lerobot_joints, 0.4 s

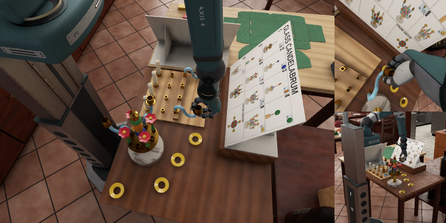R joints 1 64 104 8 3, 474 6 177, -55 4 -84, 83 -6 -55, 19, tips 15 30 124, 24 64 125, 6 65 125. Torso joints 936. Base. Camera 474 -380 799, -15 50 -86, 98 21 -5
{"j1.pos": 1.5, "j2.pos": 64.3, "j3.pos": 104.0, "j4.pos": 7.9, "j5.pos": 2.8, "grip.pos": 20, "thumb_x.pos": 15.4, "thumb_y.pos": 30.2, "thumb_z.pos": 123.8, "index_x.pos": 24.3, "index_y.pos": 63.8, "index_z.pos": 125.3, "middle_x.pos": 6.1, "middle_y.pos": 64.9, "middle_z.pos": 124.9, "t1.pos": 936.0, "forward.pos": 0.0, "left.pos": 0.0, "turn_left.pos": 0.0}

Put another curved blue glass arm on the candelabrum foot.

{"j1.pos": 14.0, "j2.pos": 58.8, "j3.pos": 111.5, "j4.pos": 3.8, "j5.pos": -10.8, "grip.pos": 5, "thumb_x.pos": 16.3, "thumb_y.pos": 36.5, "thumb_z.pos": 121.8, "index_x.pos": 22.7, "index_y.pos": 59.6, "index_z.pos": 124.1, "middle_x.pos": 6.0, "middle_y.pos": 60.1, "middle_z.pos": 123.1, "t1.pos": 936.0, "forward.pos": 0.2, "left.pos": 0.0, "turn_left.pos": 0.0}
